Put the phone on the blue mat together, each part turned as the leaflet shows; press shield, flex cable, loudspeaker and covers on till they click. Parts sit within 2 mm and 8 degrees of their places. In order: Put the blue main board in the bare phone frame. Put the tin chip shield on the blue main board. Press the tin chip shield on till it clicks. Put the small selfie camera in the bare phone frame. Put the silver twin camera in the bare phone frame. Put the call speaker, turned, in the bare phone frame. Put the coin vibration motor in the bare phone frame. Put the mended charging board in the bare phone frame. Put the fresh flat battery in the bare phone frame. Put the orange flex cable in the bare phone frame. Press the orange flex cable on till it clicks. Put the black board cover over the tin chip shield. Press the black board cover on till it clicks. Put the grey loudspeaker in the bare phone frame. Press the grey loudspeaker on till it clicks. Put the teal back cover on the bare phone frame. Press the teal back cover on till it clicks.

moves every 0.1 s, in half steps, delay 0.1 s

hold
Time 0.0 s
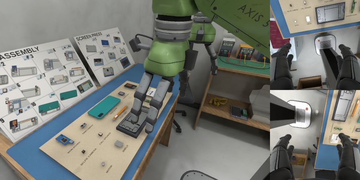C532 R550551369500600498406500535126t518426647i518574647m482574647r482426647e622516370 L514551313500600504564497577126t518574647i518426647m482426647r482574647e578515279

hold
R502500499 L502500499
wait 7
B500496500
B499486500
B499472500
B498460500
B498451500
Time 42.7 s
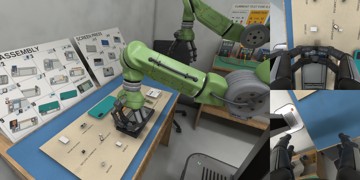C532 R564565445499600499437500577126t518426647i518574647m482574647r482426647e627530410 L492597340490598482412500548012t518514631i518486631m482486631r482515630e569550325

L498484496500492500500
L494488492500476500500
L489494485500458500500
L487498480500438500500
L480498476500424500500
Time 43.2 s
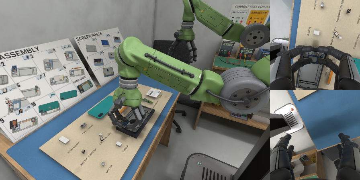C532 R564565445499600499437500577126t518426647i518574647m482574647r482426647e627530410 L490594338495598480404500527012t518514631i518486631m482486631r482515630e566548326

L478498475500418500500
L479498477500416500500
L479498479498414501500
L479498479498414501500
L478498481500414500500
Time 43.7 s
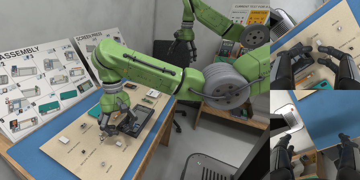C532 R564565445499600499437500577126t518426647i518574647m482574647r482426647e627530410 L484594332510598482413500451012t518514631i518486631m482486631r482515630e553545326

L477498482501416502500
L473498484501416502500
L474498485500416500500
L472498486500414500500
L470498487501414502500
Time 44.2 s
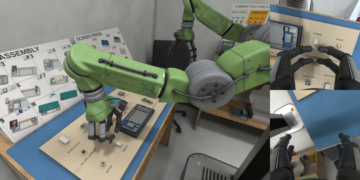C532 R564565445499600499437500577126t518426647i518574647m482574647r482426647e627531410 L477594328521598494474500403012t518514631i518486631m482486631r482515630e542542323

L467496486501414502500
L467496486500416500500
L465498485500416500500
L465498485499416503500
L465498485499418503500
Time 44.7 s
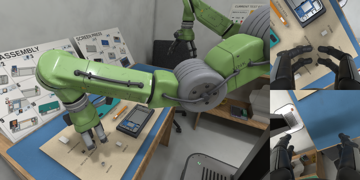C532 R564565445499600499437500577126t518426647i518574647m482574647r482426647e627530410 L467594324519598511551500414012t518514631i518486631m482486631r482515630e533540318

L467498486501426502500
L477504488501444502500
L486510493499464503500
L495510498499482503500
L500508500
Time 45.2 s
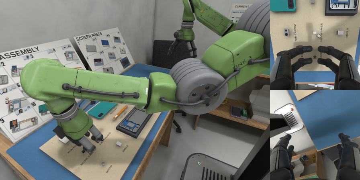C532 R564565445499600499437500577126t518426647i518574647m482574647r482426647e627530410 L460596322510598518587500451012t518514631i518486631m482486631r482515630e531538314

L503504501500500500500
hold
hold
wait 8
L504498500
L504502498
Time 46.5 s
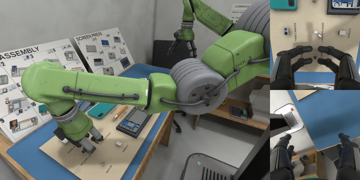C532 R564565445499600499437500577126t518426647i518574647m482574647r482426647e627530410 L460597322510598518587500451012t518514631i518486631m482486631r482515630e531538314

L504506498
L502508499
L502508499
L502508499
L504506498
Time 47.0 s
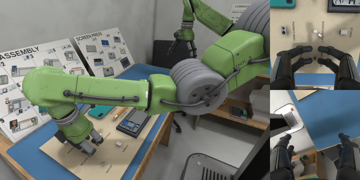C532 R564565445499600499437500577126t518426647i518574647m482574647r482426647e627530410 L460599321510598518587500451012t518514631i518486631m482486631r482515630e531539314

L504504498
L503502501
hold
hold
Lt500498500i500503500m500503500r500497500
Lt500495500i500505500m500505500r500495500
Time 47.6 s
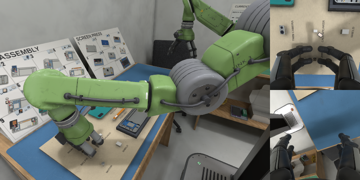C532 R564565445499600499437500577126t518426647i518574647m482574647r482426647e627530410 L460601321510598518587500451012t518514631i518486631m482486631r482514630e531539314

Li500505500m500505500
Lt500496500i500505500m500505500r500495500
Lt500496500i500505500m500505500r500495500
Li500505500m500501500r500499500
Lt500501500i500501500m500502499r500498499
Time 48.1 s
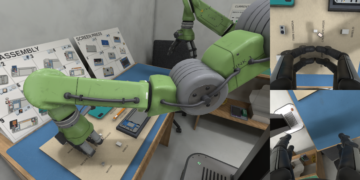C532 R564565445499600499437500577126t518426647i518574647m482574647r482426647e627530410 L460600321510598518587500451000t518507631i518493631m482491632r482510632e531539314

Lt500500498i500503497m500504497r500496497
hold
Li500502498
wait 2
L504494500
L504486500
L503476501
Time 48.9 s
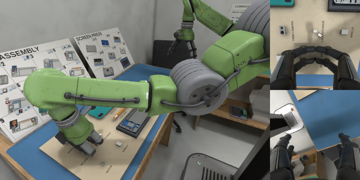C532 R564565445499600499437500577126t518426647i518574647m482574647r482426647e627530410 L460600321510598518587500451000t518508630i518495630m482491631r482510631e531539314

L505468502
L518470510
L533480520
L557490534
L580496547500498500500
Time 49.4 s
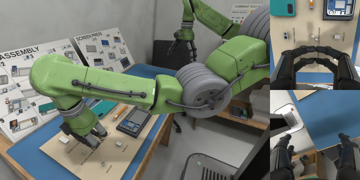C532 R564565445499600499437500577126t518426647i518574647m482574647r482426647e627530410 L465594324510598518587500451000t518508630i518494630m482491631r482510631e534541315

L595500556
L599500559
L595500556501498497500
L587502551
L563508538
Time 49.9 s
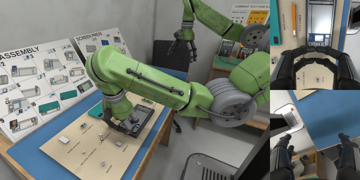C532 R564565445499600499437501577126t518426647i518574647m482574647r482426647e627530410 L489594338509598518588501453000t518508630i518494630m482491631r482510631e555554320

L541512523
L521514513
L509512505
hold
hold
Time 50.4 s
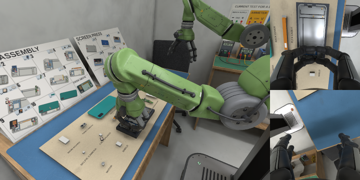C532 R564565445499600499437500577126t518426647i518574647m482574647r482426647e627530410 L497597343510598518588500453000t518508630i518494630m482491631r482510631e564557321

hold
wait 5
L502500499
L503502501
L503504501
L503504501
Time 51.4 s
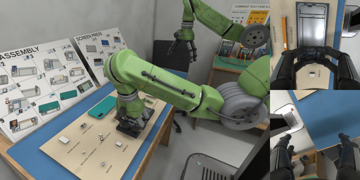C532 R564565445499600499437500577126t518426647i518574647m482574647r482426647e627530410 L497597343510598518588500453000t518508630i518494630m482491631r482510631e564557321

L502504499498502501500
L502504499
L503502501500500500500
hold
L502498499
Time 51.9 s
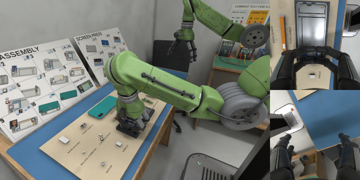C532 R564565445499600499437500577126t518426647i518574647m482574647r482426647e627530410 L497598343510598518588500452000t518508630i518494630m482491631r482510631e564557321

hold
hold
L502498499
hold
hold
L502496499
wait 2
L502500499
hold
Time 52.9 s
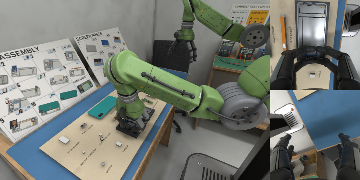C532 R564565445499600499437500577126t518426647i518574647m482574647r482426647e627530410 L497598343510598518588500452000t518508630i518494630m482491631r482510631e564557321

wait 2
Li500501499m500503498
Lt500502500i500497500m500500499r500500499
Lt500505501i500493501m500496500r500503500
Lt500506501i500492501m500495500r500504500
Lr500504500
hold
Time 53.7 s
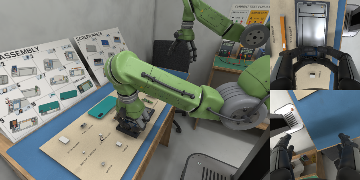C532 R564565445499600499437500577126t518426647i518574647m482574647r482426647e627530410 L497598343510598518588500452007t518512630i518489630m482488631r482512631e564557321

hold
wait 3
L502494499
L502488499
L500482500
L496478502t500501500i500499500m500499500r500501500
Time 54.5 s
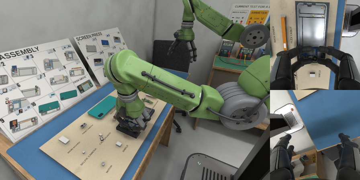C532 R564565445499600499437500577126t518426647i518574647m482574647r482426647e627530410 L497597343510598518588500452012t518514631i518486631m482486631r482514630e564557321

L479482503
L459490505t500501500i500499500m500499500r500501500
L429498508r500501500e434470510
L404498510
L389498512501502502500
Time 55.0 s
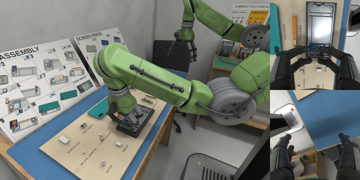C532 R564565445499600499437500577126t518426647i518574647m482574647r482426647e627530410 L488594344510598518588499452014t518515631i518485631m482485631r482515630e555553322

L385498512
L388496513
L400496512
L425500509
L451506504
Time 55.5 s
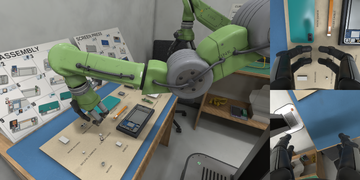C532 R564565445499600499437500577126t518426647i518574647m482574647r482426647e627530410 L458595348512598518587498451015t518515631i518485631m482485631r482516631e527534326

L477510502
L494508501
hold
L502500499501500502500
L502498499
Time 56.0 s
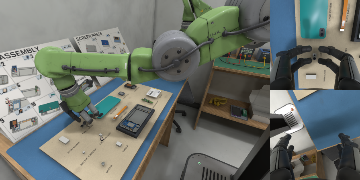C532 R564565445499600499437500577126t518426647i518574647m482574647r482426647e627530410 L451597349510598518587500451015t518515631i518485631m482485631r482516631e521526327

hold
hold
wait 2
L503500501
L503502501
L503504501
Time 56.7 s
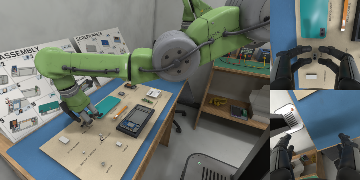C532 R564565445499600499437500577126t518426647i518574647m482574647r482426647e627530410 L451597348510598518587500451015t518515631i518485631m482485631r482516631e521526327

L502506499
L502508499
L504508500
L504508500
hold
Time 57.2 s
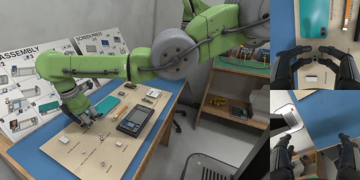C532 R564565445499600499437500577126t518426647i518574647m482574647r482426647e627530410 L451599349510598518587500451015t518515631i518485631m482485631r482516631e520525327

L502500499
hold
Lt500495500i500505500m500505500r500495500
hold
Lr500495500
